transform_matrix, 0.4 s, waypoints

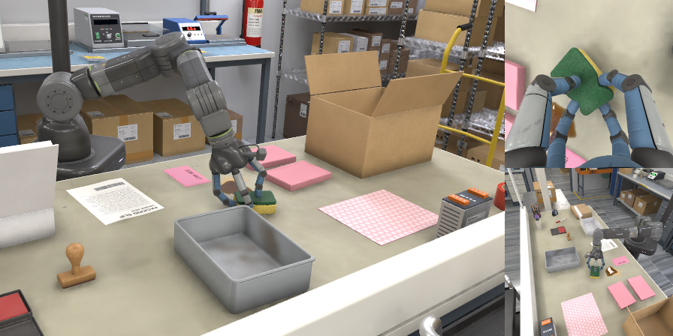R 578 -216 32, 38 13 -92, -87 -30 -40, 44, tips 0 -28 147, 32 -1 148, 0 32 148, -31 -1 148. Camera 727 -1353 571, -11 92 -38, 99 15 7
matrix: 0.327 -0.867 0.377 0.578 -0.945 -0.299 0.132 -0.216 -0.002 -0.399 -0.917 0.032; gripper: 0.044; thumb: 0.000 -0.028 0.147; index: 0.032 -0.001 0.148; middle: 0.000 0.032 0.148; ring: -0.031 -0.001 0.148

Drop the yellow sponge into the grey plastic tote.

matrix: 0.310 -0.872 0.379 0.573 -0.951 -0.284 0.126 -0.205 -0.002 -0.399 -0.917 0.043; gripper: 0.019; thumb: 0.000 -0.021 0.144; index: 0.018 0.000 0.143; middle: 0.000 0.018 0.143; ring: -0.017 0.000 0.143
